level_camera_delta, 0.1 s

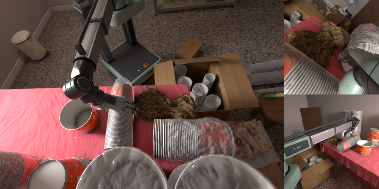R -192 597 250, -16 98 -8, 99 15 -1, 96, tips 15 -37 106, 21 130 107, 3 131 108, -13 131 104. Camera 1450, -12 87 48, 99 13 0

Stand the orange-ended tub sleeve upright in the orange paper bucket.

R496523498503500500500t500500500i500500500m500500500r500500500
